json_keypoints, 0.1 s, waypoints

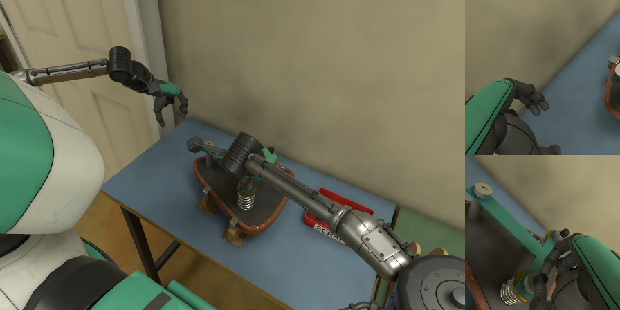R 470 -107 977, 5 0 -100, 98 18 5, 4, tips 18 33 106, 19 59 108, 7 45 63, -10 42 56, -22 42 51. L 543 194 998, 0 0 -100, -97 23 0, 50, tips 15 -14 124, 24 -79 126, 7 -79 125, -10 -40 66, -22 -39 60. Base. Camera 37 -315 1514, 63 37 -69, 53 -85 2
{"right": {"points": [464.1, -107.1, 1096.9, 458.6, -109.7, 976.4, 482.1, -105.3, 977.7], "thumb": [18.3, 33.0, 106.3], "index": [19.0, 58.7, 108.0], "middle": [6.6, 45.3, 62.7], "ring": [-10.5, 42.4, 55.8], "little": [-22.2, 42.3, 50.6]}, "left": {"points": [542.5, 193.5, 1117.9, 509.1, 201.8, 997.8, 576.9, 185.9, 998.1], "thumb": [15.2, -14.5, 124.5], "index": [23.8, -79.2, 125.5], "middle": [6.6, -79.1, 124.7], "ring": [-9.7, -40.2, 65.8], "little": [-21.5, -39.2, 59.5]}, "base": [0.0, 0.0, 0.000]}

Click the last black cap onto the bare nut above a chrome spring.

{"right": {"points": [463.4, -107.4, 1097.5, 460.2, -109.1, 977.1, 479.8, -105.5, 978.2], "thumb": [18.3, 34.0, 106.3], "index": [19.0, 57.8, 108.0], "middle": [6.7, 44.3, 63.4], "ring": [-10.2, 42.2, 55.9], "little": [-21.3, 40.9, 51.9]}, "left": {"points": [542.4, 193.0, 1118.0, 509.0, 202.1, 997.9, 576.7, 185.2, 998.1], "thumb": [15.1, -13.7, 124.3], "index": [23.9, -78.8, 125.1], "middle": [6.5, -79.4, 124.6], "ring": [-9.8, -40.0, 65.1], "little": [-21.3, -39.3, 59.6]}, "base": [0.1, 0.1, 0.000]}
